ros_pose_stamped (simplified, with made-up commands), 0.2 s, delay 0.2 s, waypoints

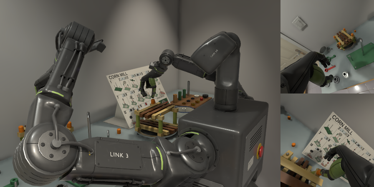R 555 -383 168, -2 0 -100, 100 -2 -2, 34, tips 16 21 125, 24 70 126, 7 70 125, -10 40 66, -21 39 59. L 385 292 308, -1 1 -100, -100 -10 0, 32, tips 15 -23 124, 24 -71 125, 7 -70 125, -10 -40 66, -21 -39 60. Base. Camera -232 742 545, 58 -77 -26, -80 -59 -2
right_pose: {position: {x: 0.5554, y: -0.3826, z: 0.1681}, orientation: {x: -0.713, y: -0.701, z: 0.006, w: 0.005}}
right_gripper: {position: 0.0345}
right_thumb: {thumb_x: 0.0160, thumb_y: 0.0206, thumb_z: 0.1252}
right_index: {index_x: 0.0236, index_y: 0.0700, index_z: 0.1256}
right_middle: {middle_x: 0.0065, middle_y: 0.0702, middle_z: 0.1252}
right_ring: {ring_x: -0.0097, ring_y: 0.0403, ring_z: 0.0661}
right_little: {little_x: -0.0211, little_y: 0.0389, little_z: 0.0594}
left_pose: {position: {x: 0.3847, y: 0.2922, z: 0.3075}, orientation: {x: -0.740, y: 0.672, z: 0.004, w: 0.000}}
left_gripper: {position: 0.0320}
left_thumb: {thumb_x: 0.0153, thumb_y: -0.0234, thumb_z: 0.1244}
left_index: {index_x: 0.0240, index_y: -0.0706, index_z: 0.1252}
left_middle: {middle_x: 0.0065, middle_y: -0.0700, middle_z: 0.1253}
left_ring: {ring_x: -0.0101, ring_y: -0.0404, ring_z: 0.0661}
left_little: {little_x: -0.0211, little_y: -0.0388, little_z: 0.0597}
base: {forward: 0.0000, left: 0.0000, turn_left: 0.000}

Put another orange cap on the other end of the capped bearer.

right_pose: {position: {x: 0.5518, y: -0.3846, z: 0.1814}, orientation: {x: -0.713, y: -0.701, z: 0.004, w: 0.001}}
right_gripper: {position: 0.0336}
right_thumb: {thumb_x: 0.0150, thumb_y: 0.0226, thumb_z: 0.1242}
right_index: {index_x: 0.0235, index_y: 0.0698, index_z: 0.1257}
right_middle: {middle_x: 0.0066, middle_y: 0.0702, middle_z: 0.1252}
right_little: {little_x: -0.0218, little_y: 0.0395, little_z: 0.0586}
left_pose: {position: {x: 0.3845, y: 0.2931, z: 0.3081}, orientation: {x: -0.740, y: 0.672, z: 0.003, w: 0.000}}
left_thumb: {thumb_x: 0.0154, thumb_y: -0.0233, thumb_z: 0.1244}
left_index: {index_x: 0.0240, index_y: -0.0707, index_z: 0.1252}
left_middle: {middle_x: 0.0065, middle_y: -0.0701, middle_z: 0.1252}
left_ring: {ring_x: -0.0101, ring_y: -0.0404, ring_z: 0.0655}
left_little: {little_x: -0.0208, little_y: -0.0389, little_z: 0.0589}
base: {forward: -0.0002, left: 0.0004, turn_left: 0.000}
